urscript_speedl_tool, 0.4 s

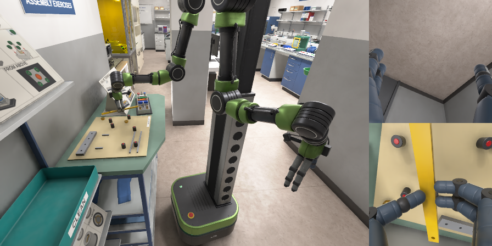R -413 532 1055, -1 100 0, 54 0 -84, 11, tips 0 -15 128, 12 13 129, -12 13 130. L 399 440 428, 6 100 -4, 81 -2 59, 126, tips 0 75 145, 12 -74 147, -12 -74 147. Base. Camera 649, 1 51 86, 100 -2 0

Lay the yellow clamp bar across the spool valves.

speedl(in_tool([0.052, -0.057, -0.018, 0.01, 0.01, 1.17]), a=5) # right
rq_move(255) # right
set_thumb([0.000, 0.000, 0.000]) # right
set_index([0.000, 0.000, 0.000]) # right
set_middle([0.000, 0.000, 0.000]) # right
speedl(in_tool([0.000, 0.000, 0.000, 0.00, 0.00, 0.00]), a=5) # left
rq_move(0) # left
set_thumb([0.000, 0.000, 0.000]) # left
set_index([0.000, 0.000, 0.000]) # left
set_middle([0.000, 0.000, 0.000]) # left
set_base([0.000, 0.000, 0.000])
